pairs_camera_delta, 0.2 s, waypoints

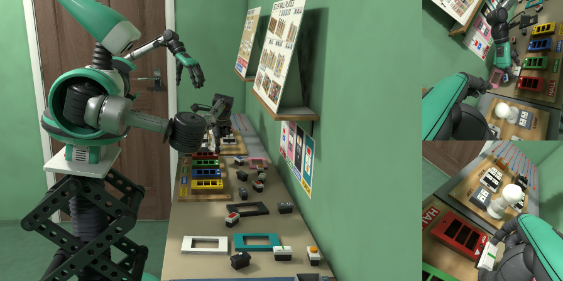R 24 17 1522, -1 96 30, -2 -30 95, 25, tips 15 18 124, 15 72 125, 7 45 63, -10 41 57, -22 41 51. L -102 -240 1637, 2 96 29, -73 -19 65, 96, tips 15 12 123, 21 -106 124, 4 -106 125, -13 -107 122, -28 -104 102. Base. Camera 546, 0 -96 -29

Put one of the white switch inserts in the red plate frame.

R: position x=-23 y=-2 z=+26 rotation rx=+0.3 ry=-0.7 rz=+0.1 grip=-15 thumb thumb_x=+1 thumb_y=+12 thumb_z=-2 index index_x=+1 index_y=-12 index_z=-2 middle middle_x=+0 middle_y=+0 middle_z=+0 ring ring_x=+0 ring_y=+0 ring_z=+0 little little_x=+1 little_y=+0 little_z=+0 | L: position x=+0 y=+0 z=+0 | base forward=+0 left=+0 turn_left=+0.0
